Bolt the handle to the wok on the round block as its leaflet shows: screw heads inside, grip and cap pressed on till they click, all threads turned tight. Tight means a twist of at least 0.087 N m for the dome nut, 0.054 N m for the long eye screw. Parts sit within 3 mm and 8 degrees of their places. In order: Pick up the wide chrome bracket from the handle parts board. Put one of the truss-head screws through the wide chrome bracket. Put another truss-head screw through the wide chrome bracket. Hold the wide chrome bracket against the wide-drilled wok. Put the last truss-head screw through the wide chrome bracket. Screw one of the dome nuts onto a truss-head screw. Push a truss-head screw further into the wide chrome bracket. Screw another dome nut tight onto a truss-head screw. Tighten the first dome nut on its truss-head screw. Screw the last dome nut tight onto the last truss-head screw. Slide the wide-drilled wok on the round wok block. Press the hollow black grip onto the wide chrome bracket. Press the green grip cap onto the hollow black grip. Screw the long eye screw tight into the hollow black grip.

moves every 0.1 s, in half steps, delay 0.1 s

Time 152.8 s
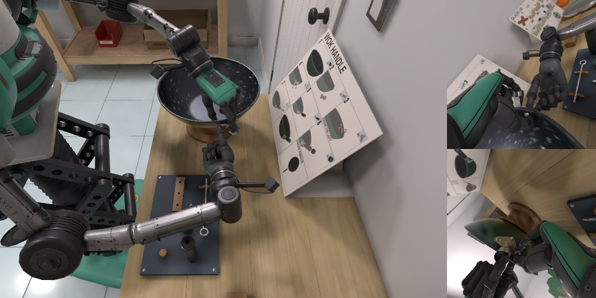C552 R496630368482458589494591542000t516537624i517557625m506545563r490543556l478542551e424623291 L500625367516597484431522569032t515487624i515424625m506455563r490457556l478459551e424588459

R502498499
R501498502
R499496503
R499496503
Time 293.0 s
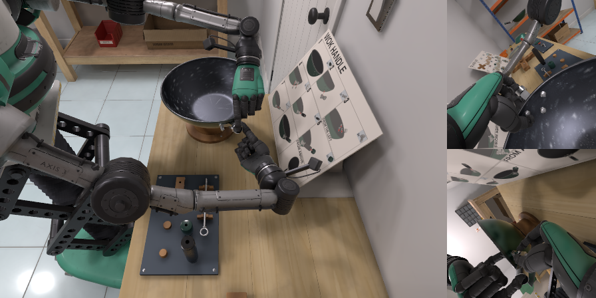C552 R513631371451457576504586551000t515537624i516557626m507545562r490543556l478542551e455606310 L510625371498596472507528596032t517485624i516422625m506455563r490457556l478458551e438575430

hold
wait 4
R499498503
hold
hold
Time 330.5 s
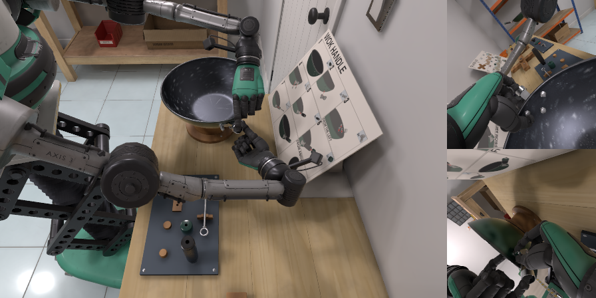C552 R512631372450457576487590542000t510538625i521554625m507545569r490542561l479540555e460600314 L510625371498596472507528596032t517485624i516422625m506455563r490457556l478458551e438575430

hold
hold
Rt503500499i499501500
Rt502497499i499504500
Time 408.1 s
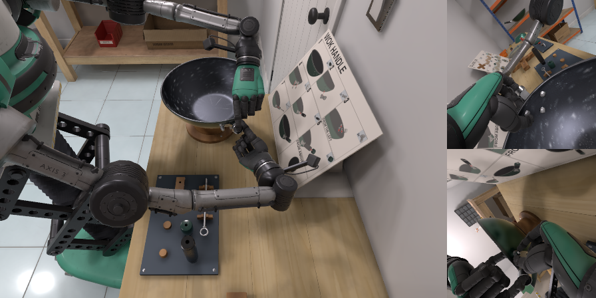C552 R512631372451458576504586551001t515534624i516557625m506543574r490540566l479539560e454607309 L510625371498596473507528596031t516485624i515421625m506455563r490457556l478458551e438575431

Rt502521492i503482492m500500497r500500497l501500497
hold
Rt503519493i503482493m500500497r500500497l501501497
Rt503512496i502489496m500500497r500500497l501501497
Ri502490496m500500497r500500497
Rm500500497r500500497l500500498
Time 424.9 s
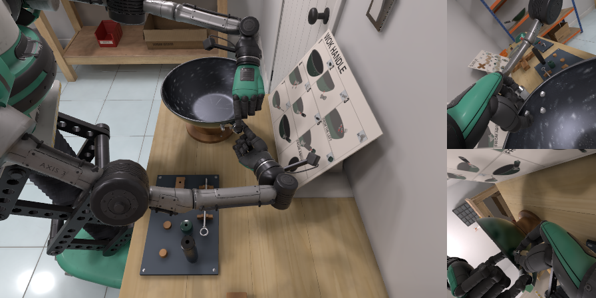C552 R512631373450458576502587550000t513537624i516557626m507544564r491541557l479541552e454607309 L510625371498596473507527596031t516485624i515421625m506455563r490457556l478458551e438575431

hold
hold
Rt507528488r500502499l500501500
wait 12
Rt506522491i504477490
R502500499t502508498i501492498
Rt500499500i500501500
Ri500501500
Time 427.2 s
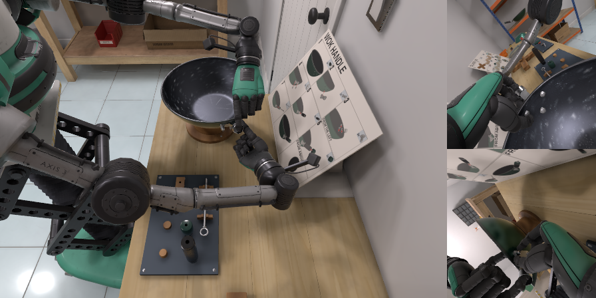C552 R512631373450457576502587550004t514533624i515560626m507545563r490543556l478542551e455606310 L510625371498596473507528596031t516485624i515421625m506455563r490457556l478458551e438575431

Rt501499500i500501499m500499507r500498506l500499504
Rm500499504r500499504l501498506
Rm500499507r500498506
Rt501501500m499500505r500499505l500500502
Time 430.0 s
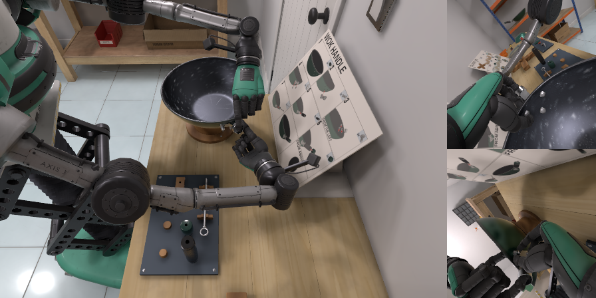C552 R512631372450457576502587550000t515535625i516557626m506544574r490540566l479539560e455606310 L510625371498596473507528596031t516485624i515421625m506455563r490457556l478458551e438575431

Rt503529487i505473486l501500497
Rt504528488m500500497r500500497
Rt504521492i501481492m501500497r500500497l501501497
Rt504512496i500490496m501500497
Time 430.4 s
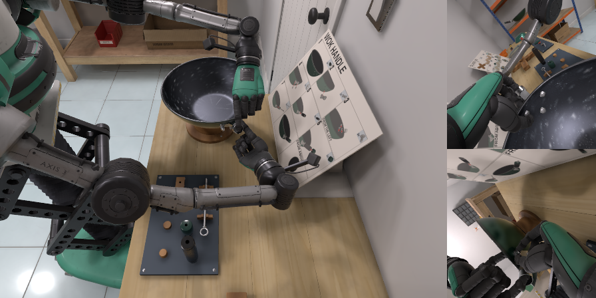C552 R512630373450457576502587550000t513537624i518555625m506544570r490540562l480539557e455606310 L510625371498596473507527596031t516485624i515421625m506455563r490457556l478458551e438575431

Rt505514495i501489495m500500497r500500497
Rt505517494i502485494m500500497r500500497l500500498
Rt504513496i502489496m500500497l500500498
Rt504516495i502486495m500500497r500501497l500500498
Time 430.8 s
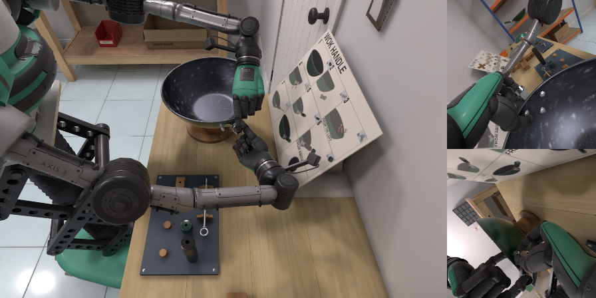C552 R512631373450457576502587550000t514536624i516556625m507544566r491540559l479540553e455606310 L510625371498596473507528596031t516485624i515421625m506455563r490457556l478458551e438575431

Rt504515495i502487495m500500497l500501498
Rt504513496i502489496
Rm500501498r499501499
Rl500501499
hold
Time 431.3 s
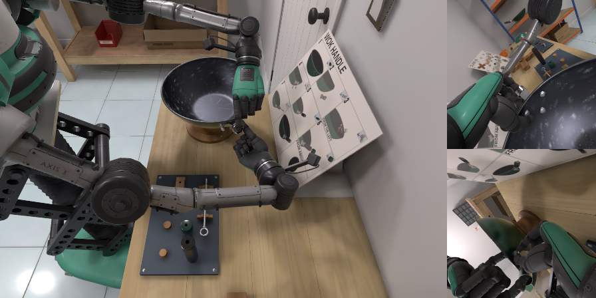C552 R512631373450457576502587550000t514536624i516556625m507545563r490543556l478541551e455606310 L510625371498596473507528596031t516485624i515421625m506455563r490457556l478458551e438575431

Rr500502499
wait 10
Rt505513495
hold
hold
Rt505516495i502487495
Rt505519493i502484493
Rt505522492i503481492
Rt506524490i504479491
Rt507528487i505476488
hold
Rt507528488
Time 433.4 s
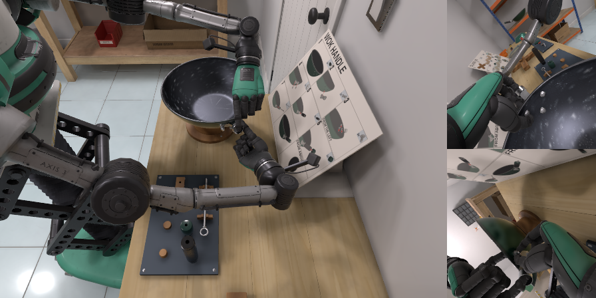C552 R512631373450457576502587550000t514537624i516556625m507545563r490543556l478541551e455606310 L510625371498596473507527596031t516485624i515421625m506455563r490457556l478458551e438575431

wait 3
R499500498496498506500
R499500498492494511500
R500500500494494510500
R500498500
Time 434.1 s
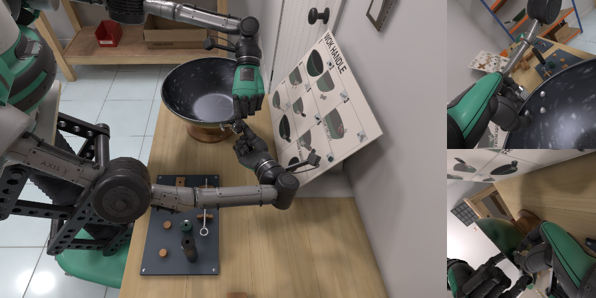C552 R512631373451458576498588548000t514536624i516555625m507545563r490543556l478541551e456605310 L510625371498596473507528596031t516485624i515421625m506455563r490457556l478458551e438575431

hold
hold
hold
R501498502496498506500
R501498502492494511500
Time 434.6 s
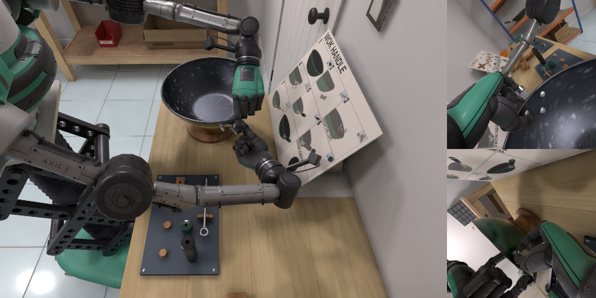C552 R512631372450457576496588547000t514537624i516556625m507545563r490543556l478541551e457604311 L510625371498596473507527596031t516485624i515421625m506455563r490457556l478458551e438575431

hold
R500500500497498504500
hold
hold
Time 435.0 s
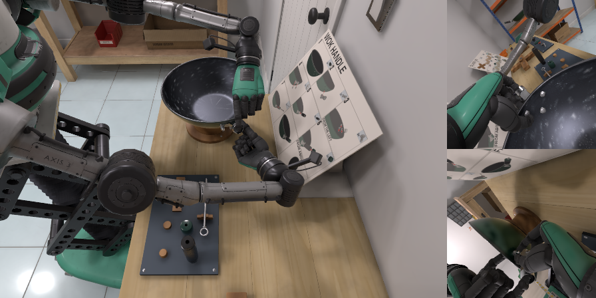C552 R512631372450458576490590543000t514537624i516556625m507545563r490543556l478541551e458602312 L510625371498596473507527596031t516485624i515421625m506455563r490457556l478458551e438575431

hold
R504498503496496506500
R504498503494494512500
R504498503495496509500
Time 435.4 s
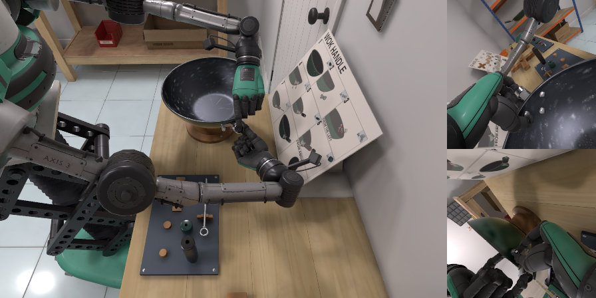C552 R512631372450458576487590542000t515539624i516554624m507545563r490543556l478541551e460600314 L510625371498596473506527596032t515485624i514422625m506455563r490457556l478458551e438575431

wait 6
Lt500480496
hold
hold
Rt508525488i504479490
hold
hold
hold
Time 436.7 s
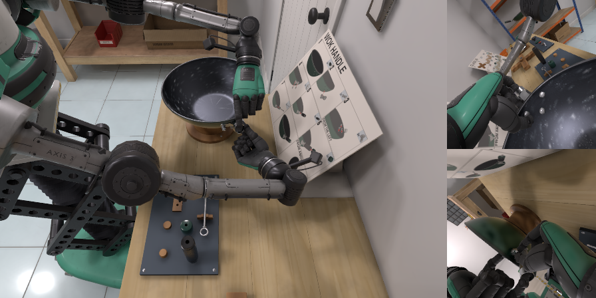C552 R512631372450457576484590540000t515540623i517554624m507545563r490543556l478541551e460599315 L510625371498596473506527596032t515485624i514422625m506455563r490457556l478458551e438575431

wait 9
R500500500500500500500
hold
hold
hold
Rt507523489i504480490
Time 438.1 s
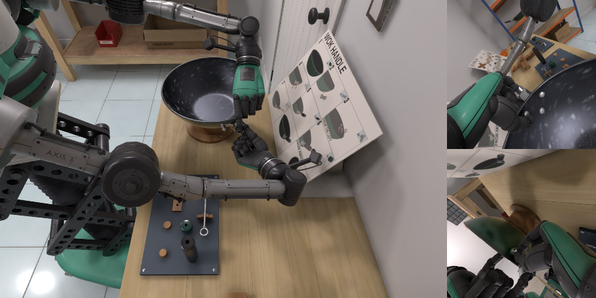C552 R511631372450457575484590540000t515541623i517553624m507545563r490543556l478541551e460600315 L510625371498596473506527596032t515485624i514422625m506455563r490457556l478458551e438575431

Rt504505498i501493497m500500502r500499502l500500501
Rt500491502i499505501l500499503
Rt500485503i499510502m500499507r500498506
Rt501485503i499510502m500499504r500499504l501498506
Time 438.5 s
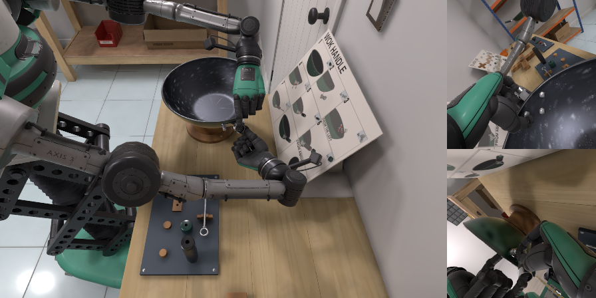C552 R511631372450457576484590540000t514544621i516554624m507545564r490542557l478541552e460600315 L510625371498596473506527596032t515485624i514422625m506455563r490457556l478458551e438575431

R502496504r500500504l501499504
Rt501497500m500500502r500500503l501499504
Rt500499500i499502500m500501503l500500502
Rm499501503r500500502l500500502
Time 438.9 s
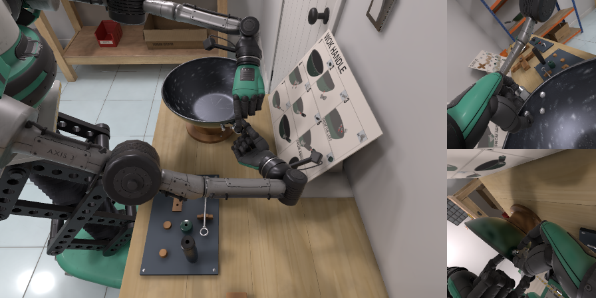C552 R512631372450457576484590540007t515531624i516563626m507544570r490541563l479539558e460599315 L510625371498596473507528596032t516485624i515422625m506455563r490457556l478458551e438575431

Rm500500502r500500502
Rm500500502
Rt500501500m500500502l500500501
Rr500499501
Rm500499501
Rm500499501
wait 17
Lt500480497
hold
hold
hold
hold
hold
R501500502506506490500t500499500i500499500
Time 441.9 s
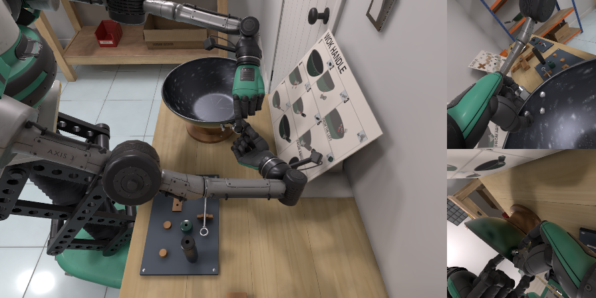C552 R512631372450457576484590540007t515531624i515564626m506544574r490540566l478539560e460599315 L510625371498596473507528596032t516485624i515422625m506455563r490457556l478458551e438575431

R504500503514512478500t500504499i501495499m500500499r500500499l500500499
R504500503518516473500t500500501i500499500m500500501r499500500l501500500
R503496501517516474500t500502500i500497500m499500500
R500498500510510484500t501507498i501493498m500500498r500500498l500500498
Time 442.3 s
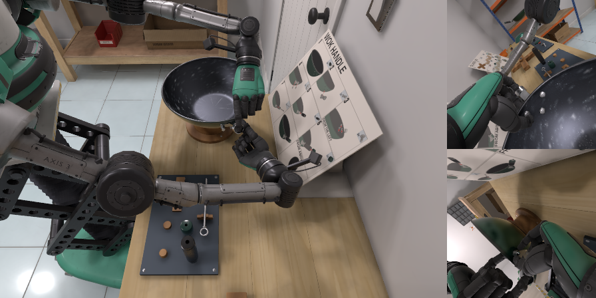C552 R512631373450457576500587549005t515532624i515561625m506543574r490540565l479539559e455606310 L510625371498596473507527596032t516485624i515422625m506455563r490457556l478458551e438575431

Rt500500501i500502500m500500501r500500501l500499500
R500500500499498503500t500498501m500500501r500500501l500500501
R500500500495496509500l500500501
hold
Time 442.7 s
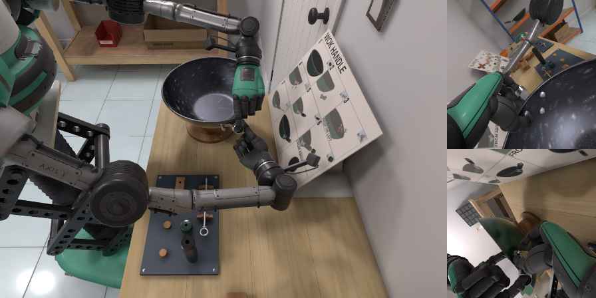C552 R512631373450458576504586551005t515533625i516562625m506544574r490540566l479539560e455606310 L510625371498596473507527596032t516485624i515422625m506455563r490457556l478458551e438575431

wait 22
Lt501480496
hold
Rt500506500i500497501
hold
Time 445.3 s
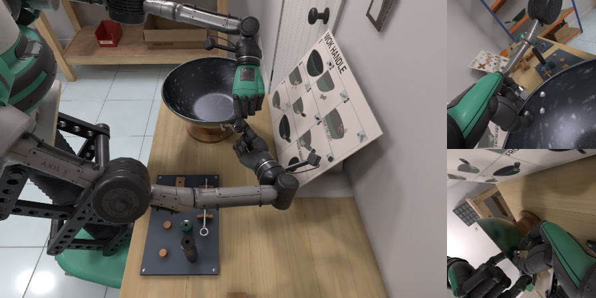C552 R512630373451457576502587550006t515532625i516563626m506544574r490540566l478539560e455606310 L510625371498596473507527596031t516485624i515422625m506455563r490457556l478458551e438575431

Rt500506500i500495500
Rt500501499i501493499
Ri501493499
Rt501507498i501495499
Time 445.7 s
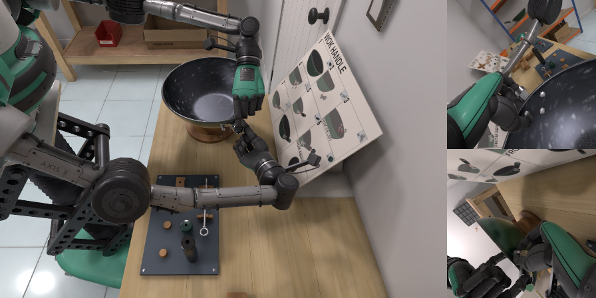C552 R512630373451457576502587550001t515535625i516558626m506544574r490540566l478539560e455606310 L510625371498596473507527596031t517485624i515422625m506455563r490457556l478458551e438575431

Rt502520494i503484494m500500498r500500498l501500498 Lt500480496
Rt503526491i504480491m500500497r500500497
Rt502519494i502485494m500500497l501501497
Rt504519493i499485493m500500497r500500497
Rt505521492i496485493m500500497r500500497l501500498
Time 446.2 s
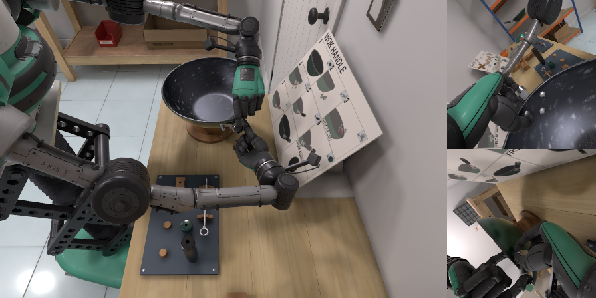C552 R513630373451457576502586550000t513538624i524552625m506544572r490540564l479539557e455606310 L510625371498596473507527596031t517485624i515422625m506455563r490457556l478458551e438575430

Rt507524490i501480490m500500497l500500498 Lt499481497
Rt502524488i501480489m500500497r500500497l500500498
Rt502528486i498480488m500500497l500500498
Rt504530484i503480487m500500497r500501497l500501498
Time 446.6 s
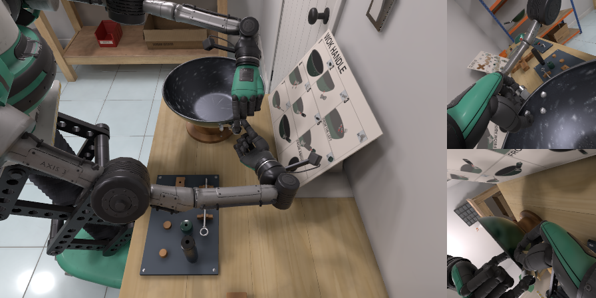C552 R513629373451457576502586550000t515541624i519546622m506544568r490540561l479540555e455606310 L509625370497596473508528596031t517484624i517421625m506455563r490457556l478458551e438575430

Rt501498501i499507504m500500507r500500506l500499505
Ri498507504 Lt500481497
Ri498506504
Rt503515495i500499499m500500501r500501501l501500501
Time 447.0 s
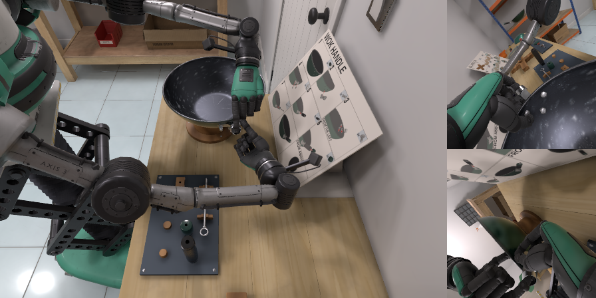C552 R513630373451457576502586550000t513537625i518544622m506543572r490540564l478539558e455606310 L509625370497596473508528596031t517484624i517421625m506455563r490457556l478458551e438575430

Rt505530488i503487492m500500497r500500497l501501498
Rt507538482i505479486
Rm500500497r500500497l501500497
Rm500500497r500500497l500500498
